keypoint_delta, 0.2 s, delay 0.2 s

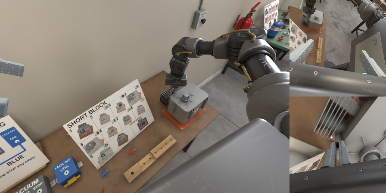R 167 632 566, 0 100 1, 100 1 -9, 8. L -192 140 140, 78 57 26, 47 -26 -84, 110. Base. Camera 804, 0 77 64, 100 0 0

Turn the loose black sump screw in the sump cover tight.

R500500501518500512481500481 L500500500 B500500500
